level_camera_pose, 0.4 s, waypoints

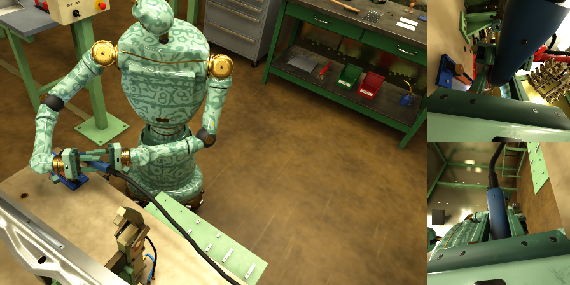R -346 993 835, 100 -3 6, 5 95 -30, 35. L -386 1006 866, -95 -11 -30, 0 -94 34, 43. Base. Camera 1824, 8 70 71, 99 -11 0
R414748459600497506505595470035 L403752466405489470500406534043 B500500500

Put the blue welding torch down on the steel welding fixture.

R415748457600495507507595469000 L406752465405490469499406534037
